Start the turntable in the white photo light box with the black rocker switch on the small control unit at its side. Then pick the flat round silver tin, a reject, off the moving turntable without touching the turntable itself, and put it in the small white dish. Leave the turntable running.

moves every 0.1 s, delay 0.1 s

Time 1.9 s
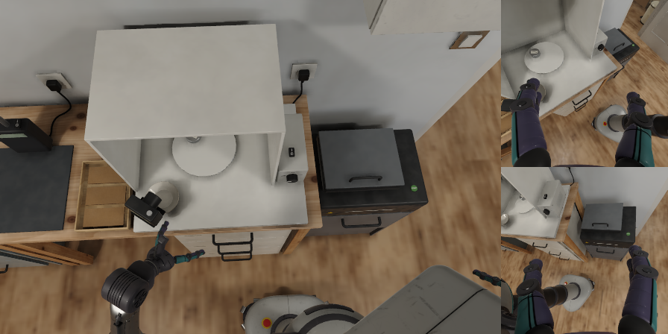C569 R631701272468567567594516529083t500450596i508549597m492549597e590666248 L464700286543565563583500444083t500550596i508451597m492451597e442717226

hold
R500502500 L500502500
R500508500e500508500 L500508500e500508500
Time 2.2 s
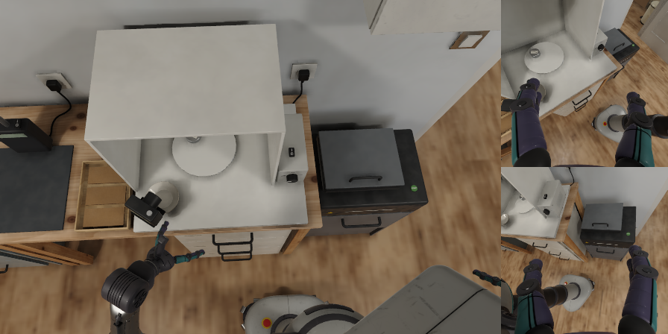C569 R631701272468567567594516529083t500450596i508549597m492549597e590666248 L464700286543565563583500444083t500550596i508451597m492451597e442717226

R500515500e500517500 L500515500e500516501
R500521500e500521500 L500521500e500521500
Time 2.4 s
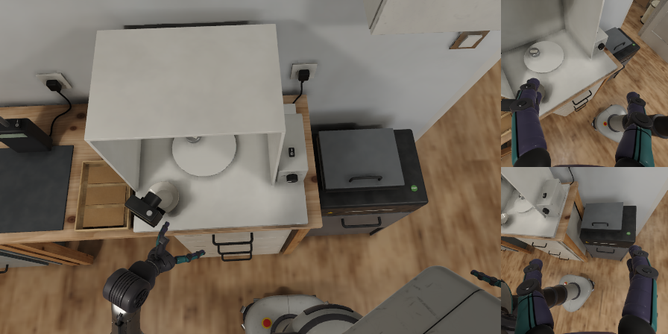C569 R631703272468567567594517529083t500450596i508549597m492549597e590668249 L464703286543565563583500444083t500550596i508451597m492451597e441718225

R500525500e501521500 L500525500e500524498
R500524500e501521500 L500524499e500524498
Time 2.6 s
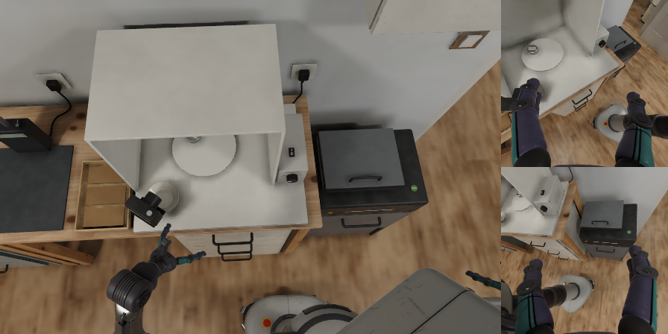C569 R631709272468567567594516529083t500450596i508549597m492549597e590672249 L464708286543565563583500444083t500550596i508451597m492451597e441723225

R500522500e500521500 L500522499e500522499
R500520500e500520500 L501520500e500520500
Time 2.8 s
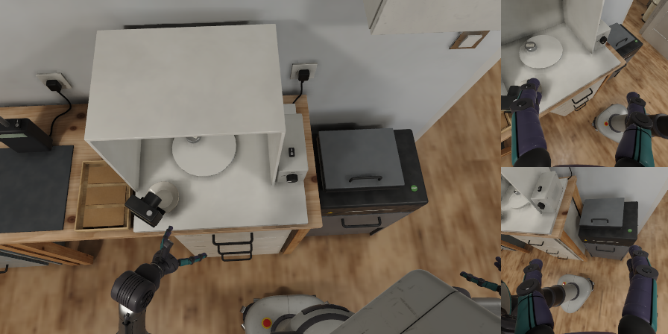C569 R631714272468567567594516529083t500450596i508549597m492549597e590677249 L464714286543565563583500444083t500550596i508451597m492451597e441729225

R500519499e500520500 L501519500e500519500
R500519499e500520500 L500519500e500519500
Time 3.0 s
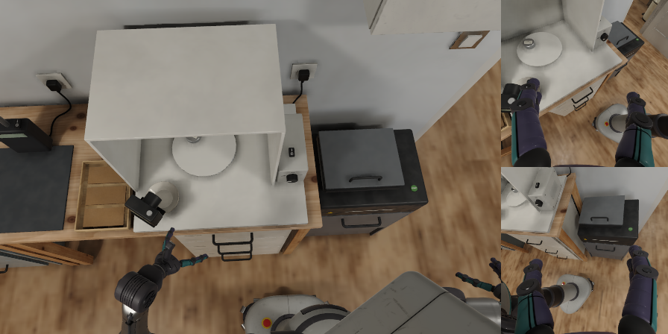C569 R631718272468567567594516529083t500450596i508549597m492549597e590682249 L464718286543565563583499444083t500550596i508451597m492451597e441733225

R500519500e500520500 L500519500e500519501
R500518500e500520500 L500518500e500519501
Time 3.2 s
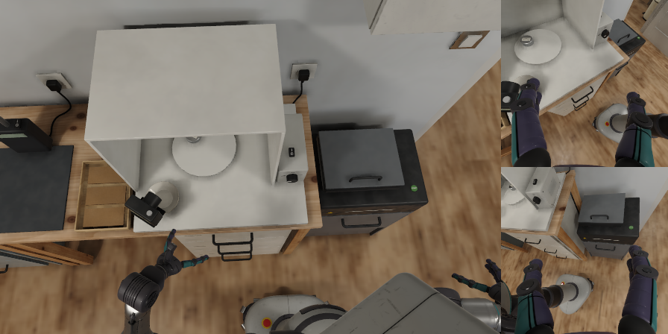C569 R631723272468567567594516529083t500450596i508549597m492549597e590686249 L464723286543565563583500444083t500550596i508451597m492451597e441738225

R500515500e500520499 L500514500e500516502
R501508500e500514499 L500508500e500509502
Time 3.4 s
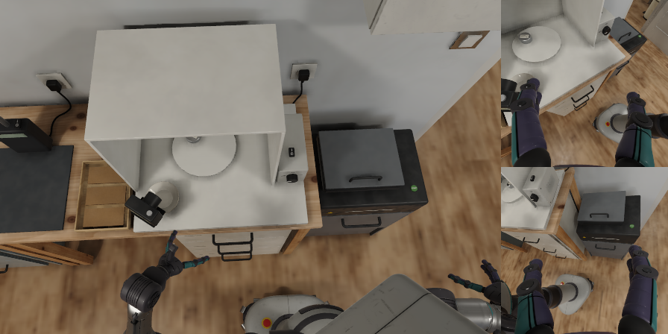C569 R631727272468567567594517529083t500450596i508549597m492549597e590691249 L464727286543565563583500444083t500550596i508451597m492451597e441742225

hold
R500500500
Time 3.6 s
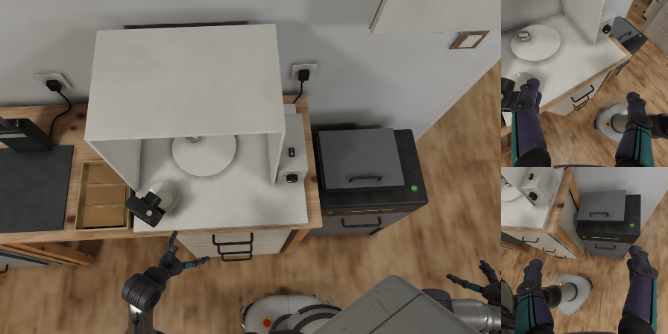C569 R631728272468567567594516529083t500450596i508549597m492549597e590694248 L464728286543565563583500444083t500550596i508451597m492451597e442744226

L500500500
hold
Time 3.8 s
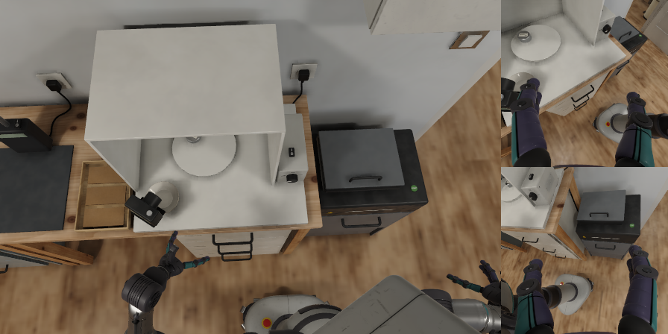C569 R631728272468567567594516529083t500450596i508549597m492549597e590694248 L464728286543565563583499444083t500550596i508451597m492451597e442744226

hold
L501500500
L505498502502503499500
L512495506504508497500
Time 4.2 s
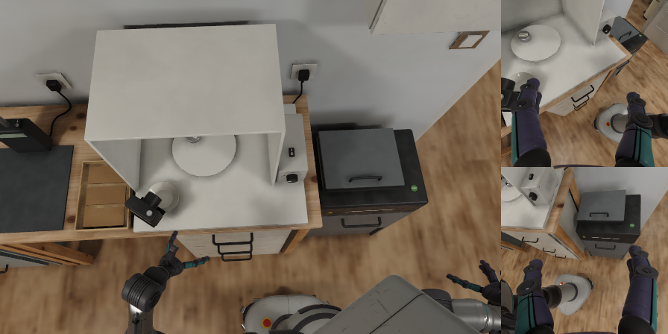C569 R631728272468567567594516529083t500450596i508549597m492549597e590694248 L464728286543565563583499444083t500550596i508451597m492451597e442744226

L520492510507512495500
L527488513510515493500
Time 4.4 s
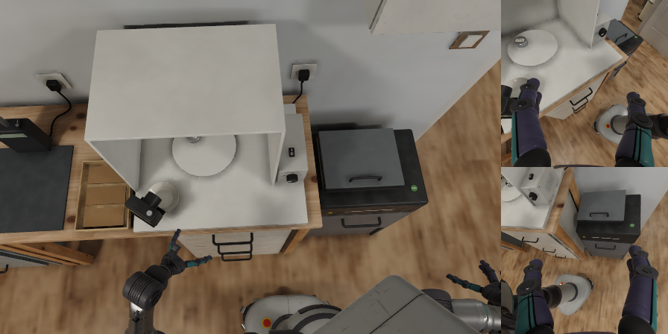C569 R631728272468567567594516529083t500450596i508549597m492549597e590694248 L466727287548562562579500439083t500550596i508451597m492451597e442743226

L533484515512517490500
L536480517513517486500
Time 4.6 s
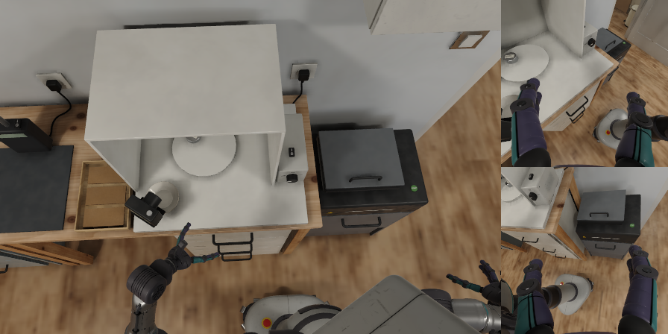C569 R631728272468567567594516529083t500450596i508549597m492549597e590694248 L472724290558555560572501430083t500550596i508451597m492451597e442742228

L536477520515515482500
L534475524516511479500
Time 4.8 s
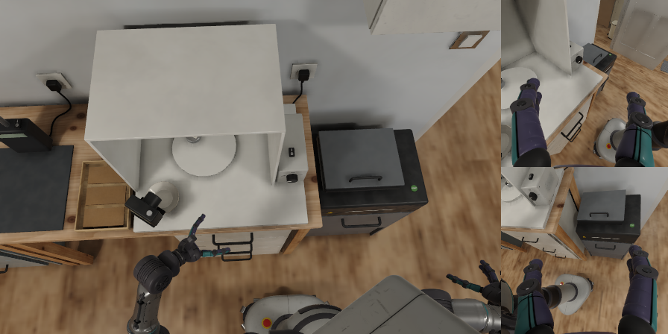C569 R631728272468567567594516529083t500450596i508549597m492549597e590694248 L481719294571542556562501421083t500550596i508451597m492451597e443740230

L529474529515506476500
L522475535513499475500e506488516
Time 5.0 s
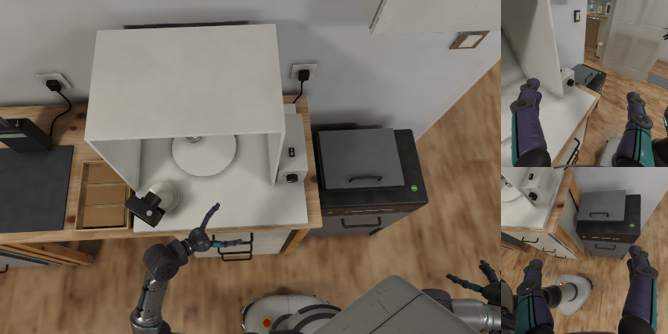C569 R631728272468567567594516529083t500450596i508549597m492549597e590694248 L489714299581523554555502416083t500550596i508451597m492451597e443737233

L513481542509491475500e507488516
L503491549505482477500e508489517
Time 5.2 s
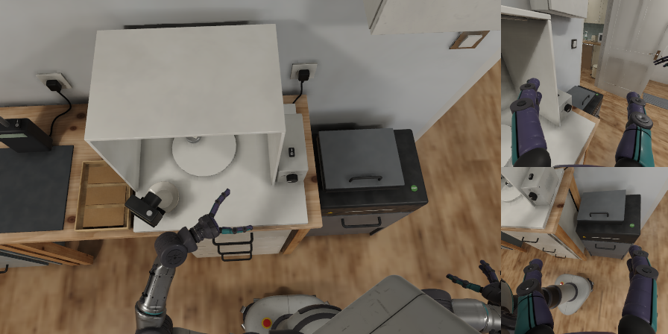C569 R631728272468567567594516529083t500450596i508549597m492549597e590694248 L494708307584502554554500416083t500550596i508451597m492451597e445735237

L493504555499475481500e509491518
L485519556493470487500e510492519
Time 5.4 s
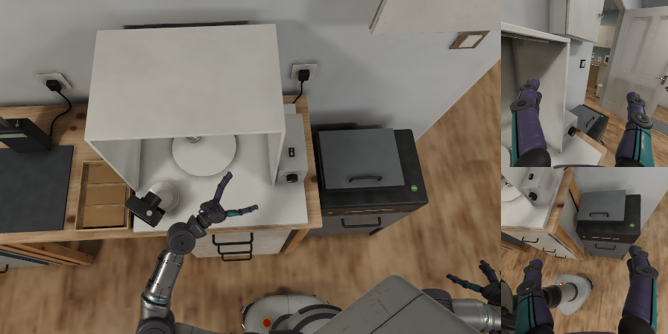C569 R631728272468567567594516529083t500450596i508549597m492549597e590694248 L495705318575486564564492423083t500550596i508451597m492451597e447732241

L480535552488468493500
L476547545482467499500e510495517
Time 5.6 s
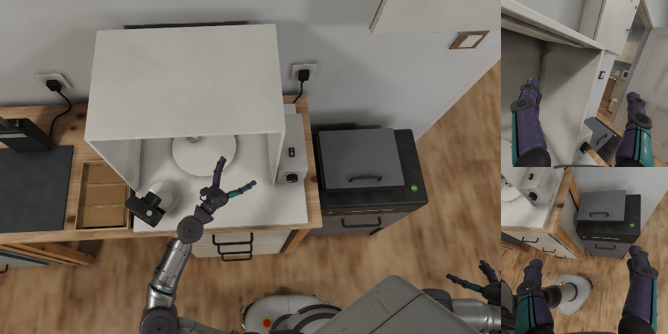C569 R631728272468567567594516529083t500450596i508549597m492549597e590694248 L491709331557482580578481440083t500550596i508451597m492451597e449730245

L474556535478468504500e511494517
L476562523475471509500e511496516
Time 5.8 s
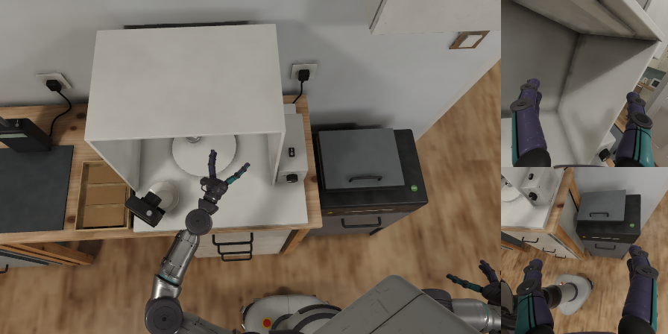C569 R631728272468567567594516529083t500450596i508549597m492549597e590694248 L486719341535493593590474464083t500550596i508451597m492451597e451729250

L478560512474475511500e510497514
L480556503474480511500e509498513
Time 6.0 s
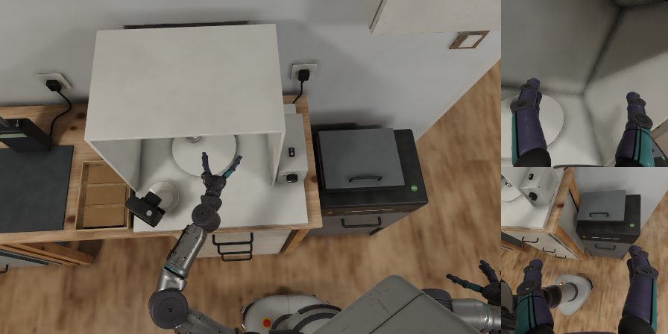C569 R631728272468567567594516529083t500450596i508549597m492549597e590694248 L480734347514513598596476490083t500550596i508451597m492451597e453729253

L483548496476485511500e508498510
L487538492479488509500e507499508
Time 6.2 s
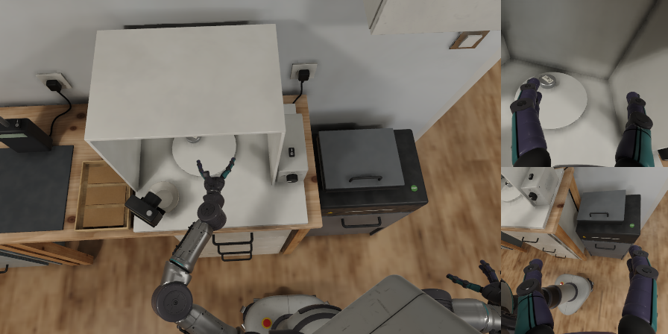C569 R631728272468567567594516529083t500450596i508549597m492549597e590694248 L475747348497533594598484509083t500550596i508451597m492451597e455728256

L491527492484491507500
L495517494490495505500
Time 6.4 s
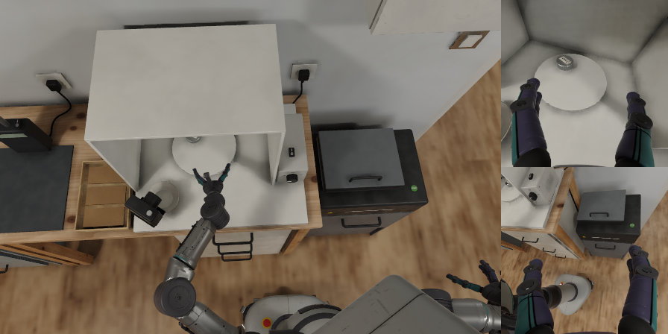C569 R631728272468567567594517529083t500450596i508549597m492549597e590694248 L472756346485547587598494520083t500550596i508451597m492451597e457728258

L498508496495498502500
hold
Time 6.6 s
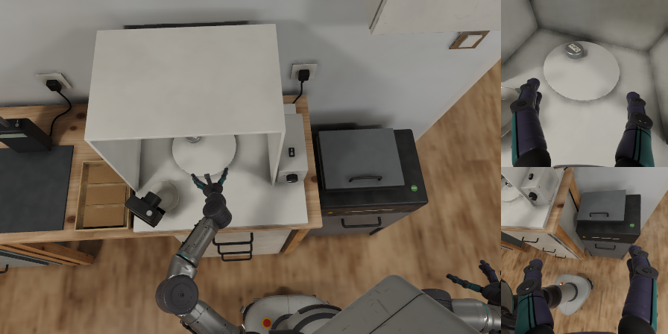C569 R631728272468567567594516529083t500450596i508549597m492549597e590694248 L471760344479553582597499525083t500550596i508451597m492451597e458728259

hold
hold
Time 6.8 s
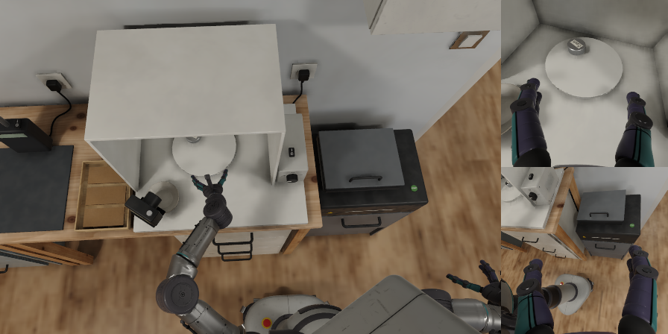C569 R631728272468567567594516529083t500450596i508549597m492549597e590694248 L470761344479555581597500525083t500550596i508451597m492451597e458728259

hold
R494501503501497503500
R486503507501494506500
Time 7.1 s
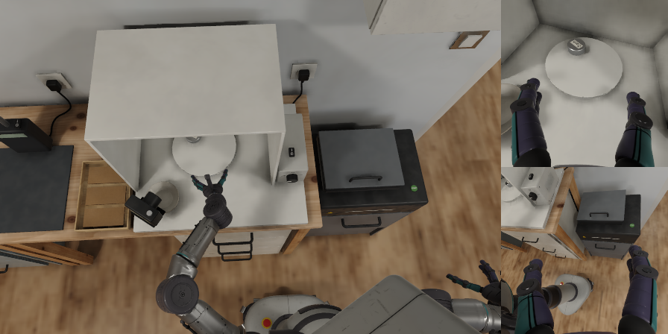C569 R630728272467567567594517530083t500450596i508549597m492549597e590694248 L470761344479555581597500525083t500550596i508451597m492451597e458727259

R479504511502492509500
R475506514502490511500
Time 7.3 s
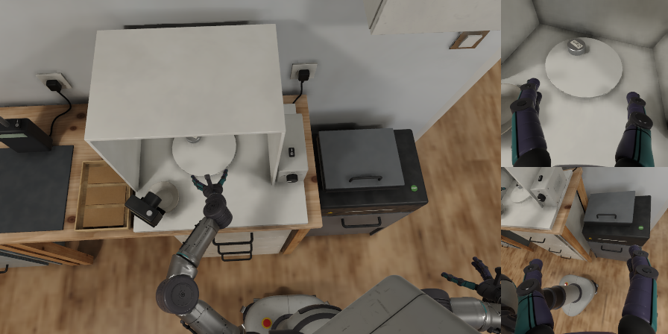C569 R626729274460564565591522535083t500450596i508549597m492549597e589694249 L470761344479554581597500525083t500550596i508451597m492451597e458727259

R469508517502489512500
R465509520502488513500
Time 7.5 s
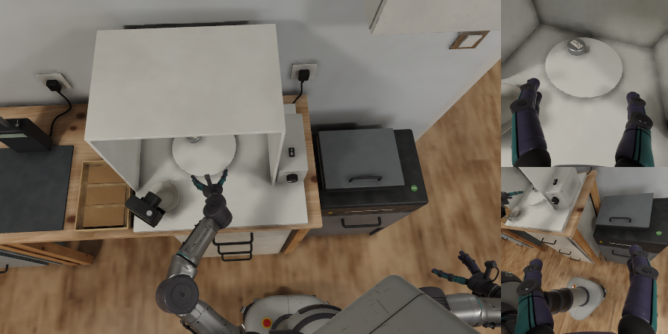C569 R620730278449559563586529543083t500450596i508549597m492549597e588694249 L470761344479554581597500525083t500550596i508451597m492451597e458728259

R460510524502488512500e489502502
R458511527501489510500e489500496
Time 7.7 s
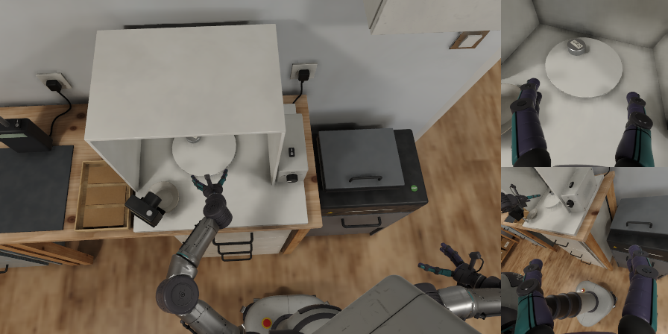C569 R612732283438552558578537551083t500450596i508549597m492549597e586695251 L470761344479554581597500525083t500550596i508451597m492451597e458728259

R457511528500490507500e489500495
R457511529500492505500e489501498 L500500500
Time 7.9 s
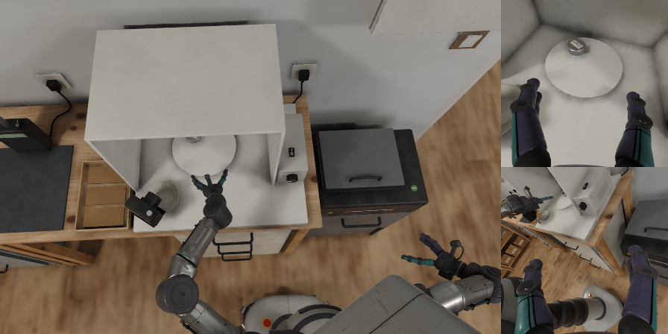C569 R602735289430548553571541557083t500450596i508549597m492549597e583695250 L470761344479554581597500525083t500550596i508451597m492451597e458727259

R458512530500494503500e491501498
R459512531e491503500
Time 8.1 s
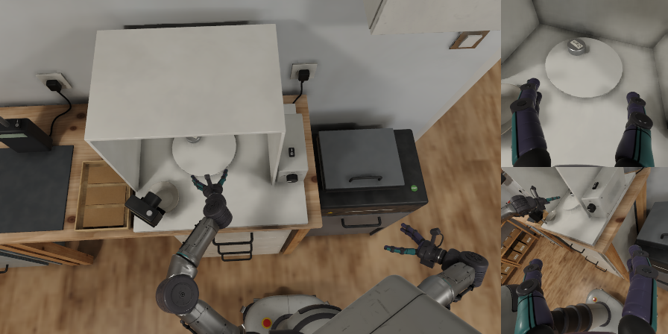C569 R592738296425545548566544561083t500450596i508549597m492549597e581696250 L470761344479554581597500525083t500550596i508451597m492451597e458727259

R460511532501499499500e491503501
R460510533501501497500e493502501
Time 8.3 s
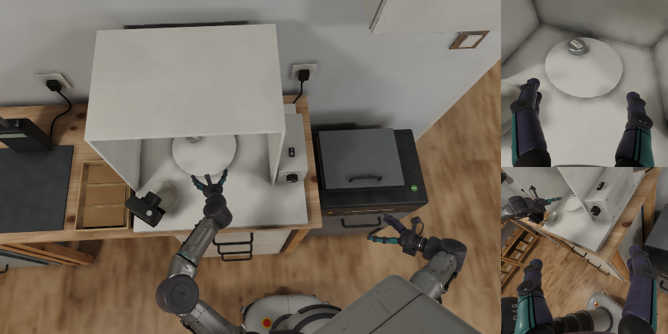C569 R583740303424545547565544562083t500450596i508549597m492549597e579696249 L470761344479554581597500525083t500550596i508451597m492451597e458727259

R461510535501504496500e494503501
R463510536502507494500e494504503
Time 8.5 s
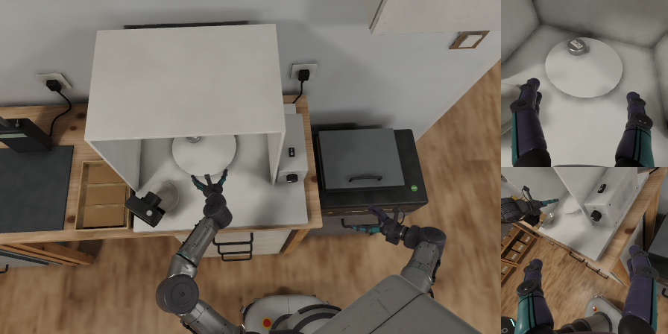C569 R574743310426547548567542562083t500450596i508549597m492549597e577697250 L470761344479554581597500525083t500550596i508451597m492451597e458727259

R465509537503510492500e492504504
R467508537505512490500e490505506
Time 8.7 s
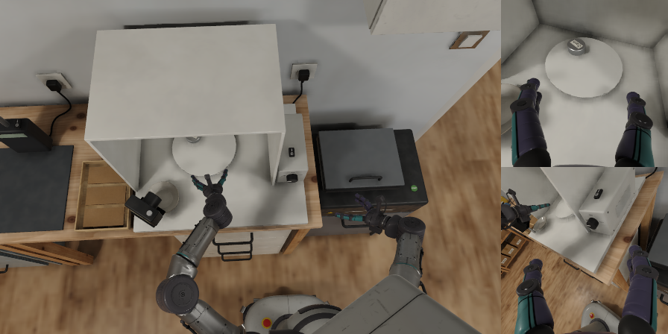C569 R566745319432550553572537558083t500450596i508549597m492549597e576698250 L470761344479554581597500525083t500550596i508451597m492451597e458728259

R472507534505514490500e489507506
R477505530505515490500e487508506
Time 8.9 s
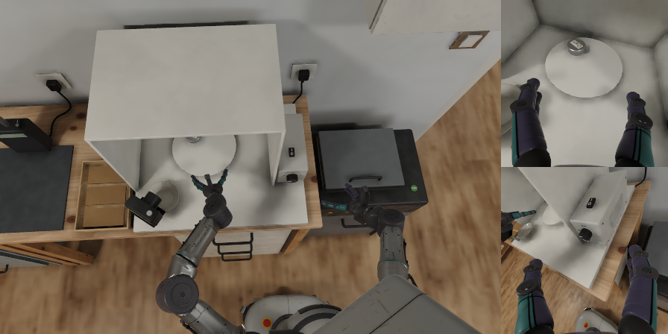C569 R559747327441553561580529552083t500450596i508549597m492549597e573699252 L470761344479554581597500525083t500550596i508451597m492451597e458727259

R482504527506515490500e487509505
R485503524506515491500e491508507
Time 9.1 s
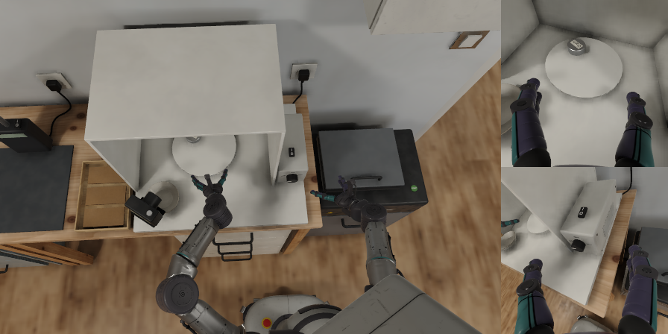C569 R554748333453554569588521543083t500450596i508549597m492549597e571700253 L470761344479554581597500525083t500550596i508451597m492451597e458727259

R487502521506514492500e495507508
R490502518505512492500e498506510
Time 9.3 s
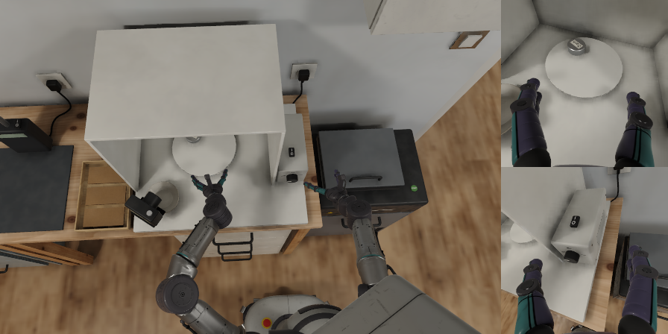C569 R551749339464554576593513534083t500450596i508549597m492549597e569702255 L470761344479554581597500525083t500550596i508451597m492451597e458727259

R492503515504510493500e506505513
R493501513504509495500e520502518
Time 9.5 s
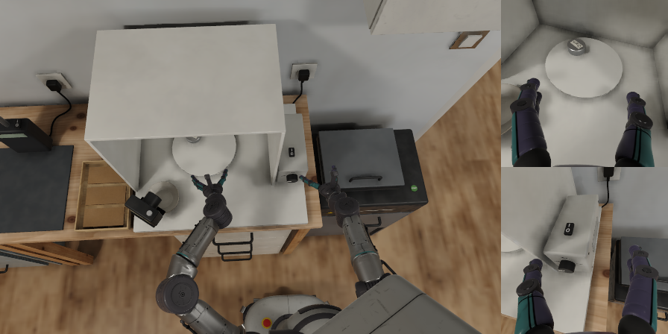C569 R549749342474553581596507526083t500450596i508549597m492549597e568704257 L470761344479554581597500525083t500550596i508451597m492451597e458727259

R495499511504508496500e517503516
R497499508503506497500
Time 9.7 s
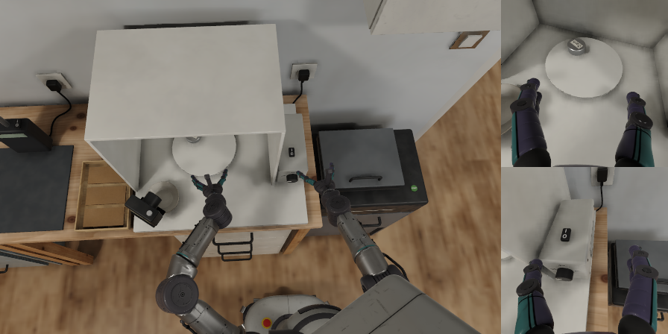C569 R548750345481551584598503520083t500450596i508549597m492549597e572704261 L470761344479554581597500525083t500550596i508451597m492451597e458727259

R498500504501503498500
hold
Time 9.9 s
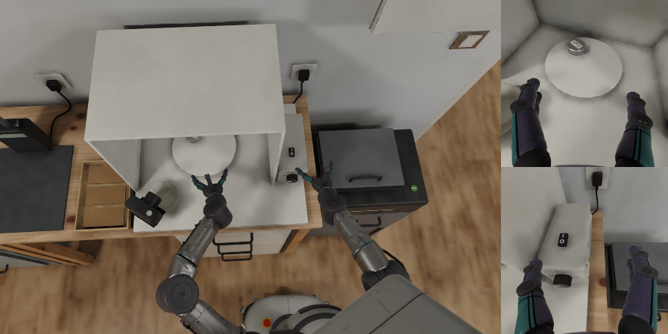C569 R547750347485550585599500517083t500450596i508549597m492549597e573705263 L470761344479554581597500525083t500550596i508451597m492451597e458727259

hold
hold
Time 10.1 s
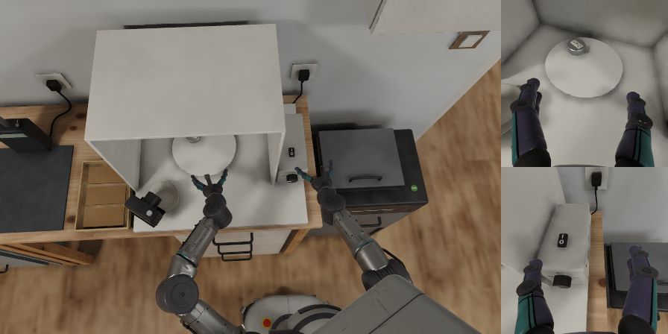C569 R547750347486550585599500516083t500450596i508549597m492549597e574706264 L470761344479554581597500525083t500550596i508451597m492451597e458727259

R498501509
R498504519e512514522
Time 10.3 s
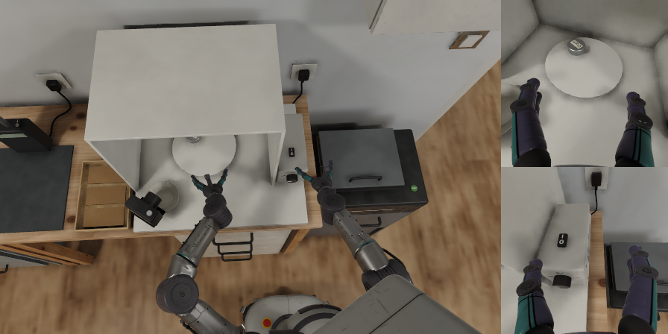C569 R547750347486550585599500516083t500450596i508549597m492549597e574706264 L470761344479554581597500525083t500550596i508451597m492451597e458727259

R498506525e512520526
R498507528501501500500e508526527
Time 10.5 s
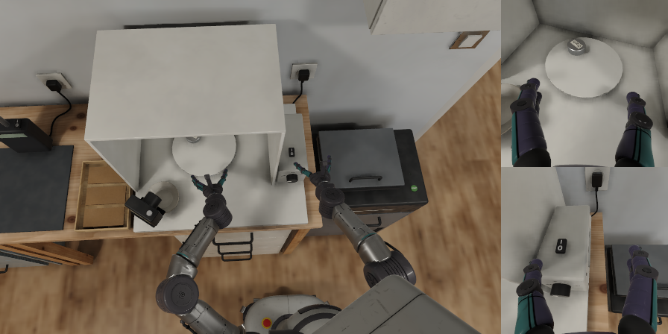C569 R546751353486550585599500516083t500450596i508549597m492549597e576709268 L470761344479554581597500525083t500550596i508451597m492451597e458727259

R498509528e504530525
R498511525e501530521
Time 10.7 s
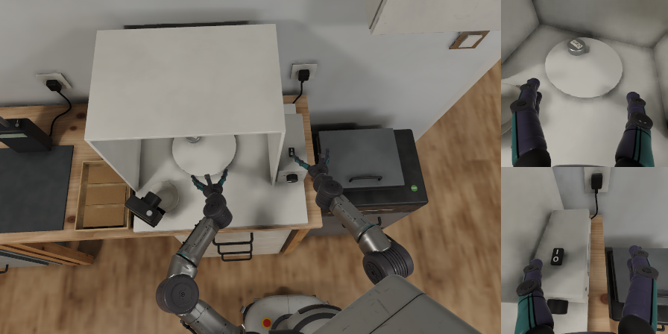C569 R546753359487550586599500515083t500450596i508549597m492549597e578714274 L470761344479554581597500525083t500550596i508451597m492451597e458727259

R498511520e498527516
R499511515e497524511
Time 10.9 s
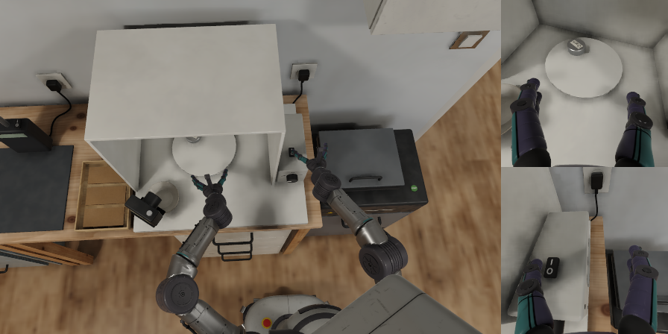C569 R546755364487550586599500515083t500450596i508549597m492549597e579721279 L470761344479554581597500525083t500550596i508451597m492451597e458727259

R499511509
R499510505
